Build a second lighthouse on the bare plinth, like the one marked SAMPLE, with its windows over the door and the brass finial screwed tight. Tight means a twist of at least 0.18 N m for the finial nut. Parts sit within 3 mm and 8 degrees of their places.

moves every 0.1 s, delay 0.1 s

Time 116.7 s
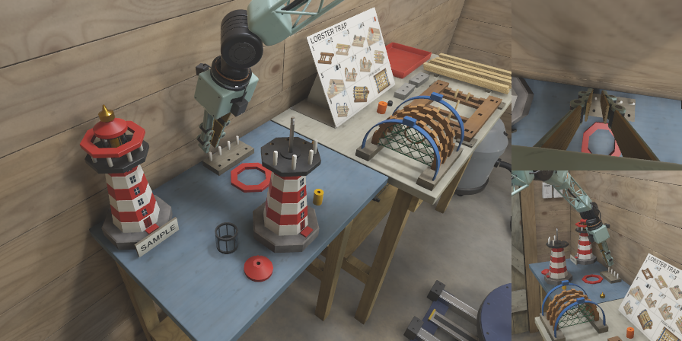C541 R470648454472592526568500574022e592507413

R500517500
R500510500
hold
hold
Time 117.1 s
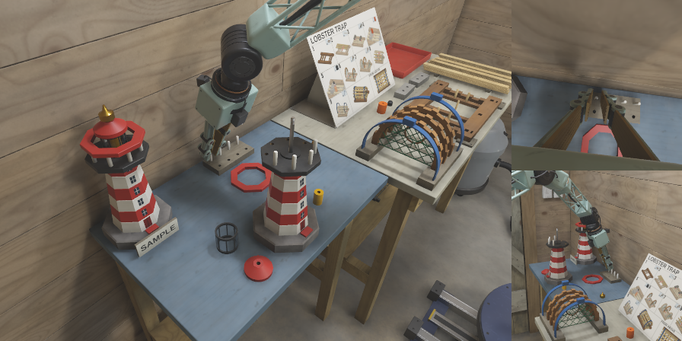C541 R470654454472592527568500573022e591512414

hold
R500501500500500500478
hold
hold
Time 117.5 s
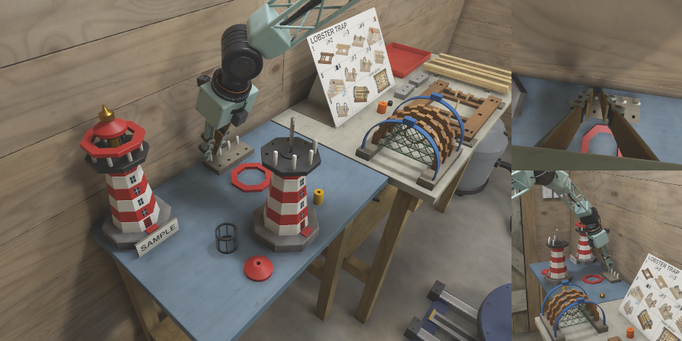C541 R470654454472592527568500573015e591511414

hold
R500498500
R500492500
R500483500
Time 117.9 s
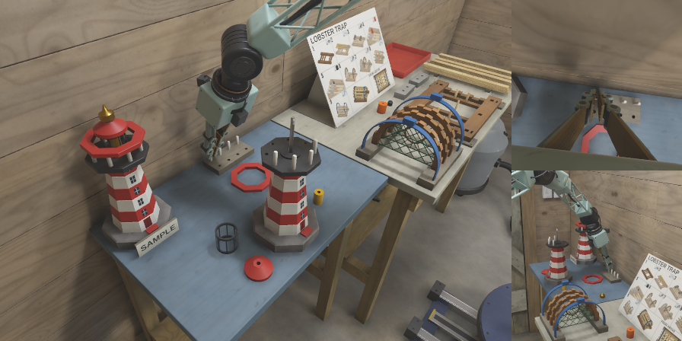C541 R470654454472592527568500573006e591511414

R501469500
R503458498
R510451491
R518452484
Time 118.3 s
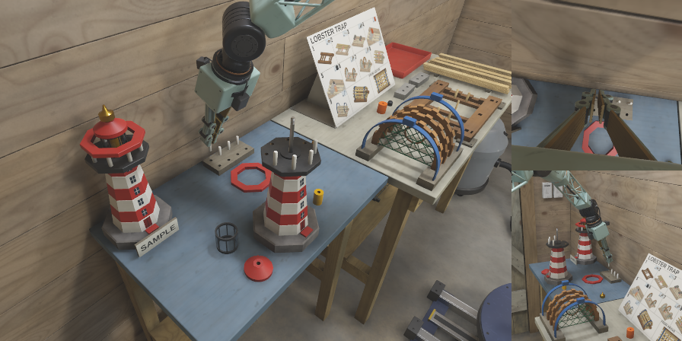C541 R471640454470592527568500574006e594503413

R525457478
R529460476
R531463475
R531463474
